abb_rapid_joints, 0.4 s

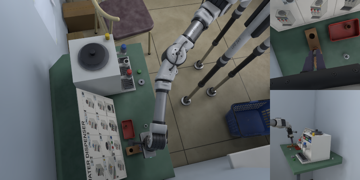R joints -28 86 -104 38 -93 75 -106, 762 500 72, 20 -3 -98, -10 -99 1, 9. Torso joints 675. Base. Camera 868 558 1121, -15 -32 -94, -95 30 5
MoveAbsJ [-28.0,85.6,-103.7,38.0,-93.4,75.3,-105.8], vmax, fine, tool0;
g_MoveTo 8.7;
Set_torso [675.5];
Set_base [0.0,0.0,0.0];

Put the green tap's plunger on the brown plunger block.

MoveAbsJ [-29.1,83.7,-104.1,35.9,-93.8,73.7,-106.4], vmax, fine, tool0;
g_MoveTo 5.8;
Set_base [-0.1,-0.1,0.0];
